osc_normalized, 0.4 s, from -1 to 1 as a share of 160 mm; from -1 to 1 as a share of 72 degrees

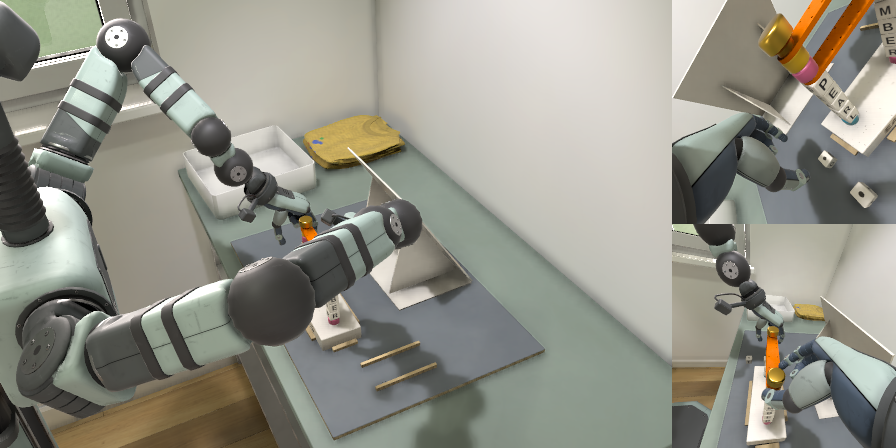R 478 -54 956, -53 31 -79, 50 87 0, 21, tips 12 16 104, 13 63 105, 6 36 62, -8 34 55. L 483 140 861, 0 1 -100, -99 14 0, 31, tips 13 -10 104, 13 -69 105, 6 -36 62, -8 -34 55. Base. Camera 187 -862 1629, 29 76 -58, 91 -40 -7

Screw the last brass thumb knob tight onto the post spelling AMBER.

[0.011, -0.003, -0.006, 0.081, 0.172, 0.099, 0.49, 0.000, 0.000, 0.000, 0.000, 0.000, 0.000, 0.000, 0.000, 0.000, 0.000, 0.000, 0.000, 0.000, 0.000, 0.000, 0.000, 0.000, 0.000, 0.23, 0.000, 0.000, 0.000, 0.000, 0.000, 0.000, 0.000, 0.000, 0.000, 0.000, 0.000, 0.000, 0.000, 0.000, 0.000]
